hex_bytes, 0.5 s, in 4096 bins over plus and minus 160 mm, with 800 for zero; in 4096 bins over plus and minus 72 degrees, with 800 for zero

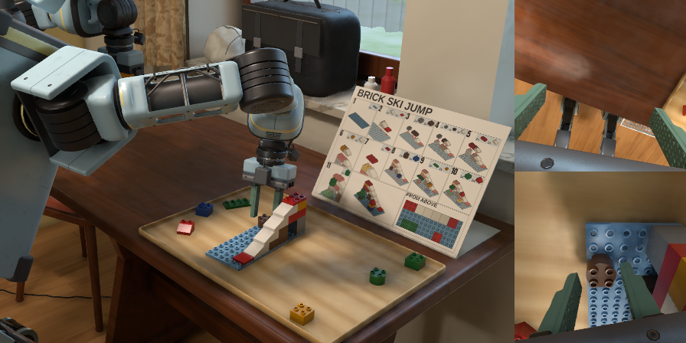R 28 670 1315, -9 98 -18, 90 0 -45, 42. L -320 466 1524, 0 100 0, 80 0 -60, 110. Base. Camera 711, 1 39 92, 100 -2 0

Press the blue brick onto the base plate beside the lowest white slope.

7BE4766E88A7888C429DA800800800800800800000800800800
